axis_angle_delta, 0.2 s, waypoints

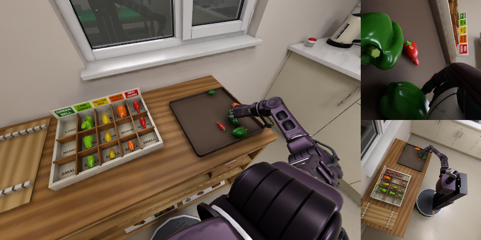R 365 -566 41, 50 -30 -81, 51 86 0, 29, tips 12 11 105, 13 70 106, 5 36 62, -8 33 56, -18 33 50. Base. Head -34 49. Camera 114 -48 582, 54 -37 -75, -56 -83 0

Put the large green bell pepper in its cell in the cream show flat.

position: 0.0 0.0 0.0; gripper: 1.4; thumb: 0.0 0.6 -0.1; index: 0.1 -0.6 -0.1; middle: 0.0 0.0 0.0; ring: 0.0 0.0 -0.1; little: 0.0 0.0 -0.1
base: 0.0 0.0 0.0
